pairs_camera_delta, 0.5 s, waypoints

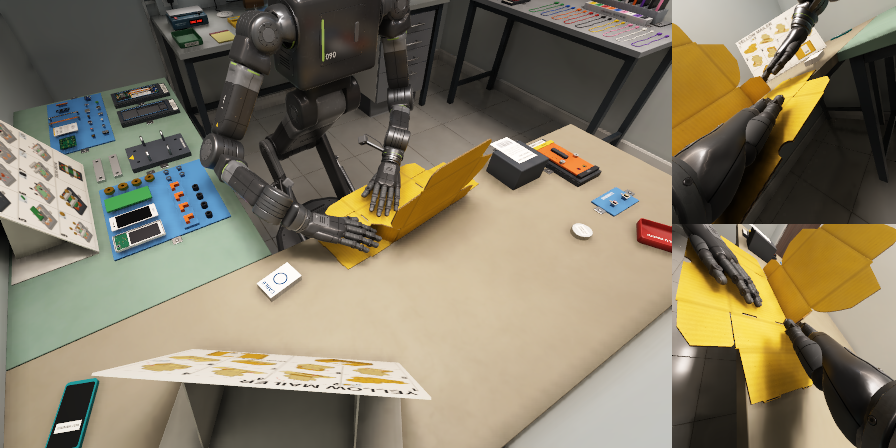R 6 59 942, 24 67 71, 97 -17 -16, 29, tips 55 104 74, 26 143 97, 4 153 102, -18 145 98, -40 123 85. L 115 -54 1108, -24 89 39, 11 -38 92, 29, tips 55 -104 74, 27 -143 97, 4 -153 102, -18 -145 98, -40 -123 85. Base. Camera 1524, -1 -69 -73

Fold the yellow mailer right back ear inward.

R: position x=+18 y=-69 z=+53 rotation rx=+0.7 ry=+7.2 rz=+14.5 thumb thumb_x=-1 thumb_y=+0 thumb_z=+0 index index_x=+2 index_y=+1 index_z=+0 middle middle_x=+0 middle_y=-1 middle_z=+0 ring ring_x=+0 ring_y=+0 ring_z=+0 little little_x=+0 little_y=+0 little_z=+1 | L: position x=-2 y=+7 z=+16 rotation rx=+4.3 ry=+0.0 rz=+1.8 grip=-1 thumb thumb_x=+0 thumb_y=+0 thumb_z=+0 index index_x=+0 index_y=+0 index_z=+0 middle middle_x=+0 middle_y=+1 middle_z=+0 ring ring_x=+2 ring_y=+7 ring_z=+8 little little_x=-1 little_y=+14 little_z=+13 | base forward=+0 left=+0 turn_left=+0.0
